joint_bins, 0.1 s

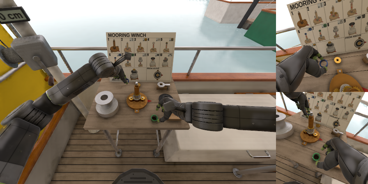R joints 94 57 -93 141 -136 67 -78, 402 -96 51, 0 39 -92, 100 0 0, 29, tips 15 16 125, 15 77 126, 7 44 74, -10 40 66, -22 39 59. L joints 75 30 -58 100 41 -81 79, 605 72 86, 10 -38 -92, -97 -25 0, 15, tips 15 -25 124, 15 -67 125, 6 -44 70, -10 -40 62, -21 -40 56. Torso joints 189. Base. Head 0 38. Camera 156 0 470, 68 0 -74, 0 -100 0

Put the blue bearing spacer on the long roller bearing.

129 128 128 128 129 128 128 76 128 128 128 128 128 128 128 128 128 128 128 128 128 128 128 134 127 131 134 137 122 125 1 128 130 130 128 126 130 128 128 127 128 128 127 128 128 128 127 128 128 128 128 128
